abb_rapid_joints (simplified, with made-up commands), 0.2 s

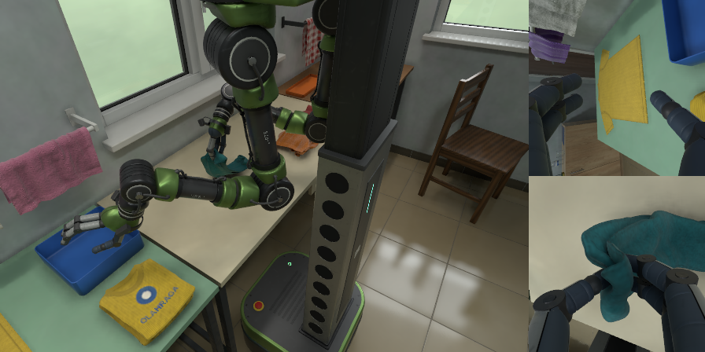R joints -19 -4 114 55 -93 104, 403 25 300, 5 30 -95, 25 -93 -28, 0, tips 0 -8 141, 12 9 144, -12 9 144. L joints 58 -15 134 10 -96 2, 333 561 388, 57 69 -44, -14 -45 -88, 70, tips 0 44 146, 12 -44 147, -12 -43 147. Torso joints 658. Base. Camera -326 715 979, 46 -64 -62, -82 -57 -3
T_ROB_R: MoveAbsJ [-18.8,-3.9,114.1,55.5,-92.6,103.9], v10, fine, tool0;
T_ROB_R: g_MoveTo 0.0;
T_ROB_R: Set_thumb [0.0,-7.9,141.2];
T_ROB_R: Set_index [11.5,8.8,144.3];
T_ROB_R: Set_middle [-11.5,8.6,144.3];
T_ROB_L: MoveAbsJ [58.3,-15.2,134.4,9.9,-95.8,1.6], v10, fine, tool0;
T_ROB_L: g_MoveTo 70.4;
T_ROB_L: Set_thumb [0.0,44.1,145.7];
T_ROB_L: Set_index [11.5,-43.5,146.8];
T_ROB_L: Set_middle [-11.5,-43.3,146.6];
Set_torso [657.5];
Set_base [0.0,0.0,0.0];

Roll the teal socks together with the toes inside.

T_ROB_R: MoveAbsJ [-16.9,-5.0,119.0,60.5,-90.3,106.4], v200, fine, tool0;
T_ROB_R: Set_thumb [0.0,8.9,132.2];
T_ROB_R: Set_index [11.5,-5.3,138.0];
T_ROB_R: Set_middle [-11.5,-5.8,137.8];
T_ROB_L: g_MoveTo 70.0;
T_ROB_L: Set_thumb [0.0,43.9,145.3];
T_ROB_L: Set_index [11.5,-43.8,146.7];
T_ROB_L: Set_middle [-11.5,-43.7,146.6];
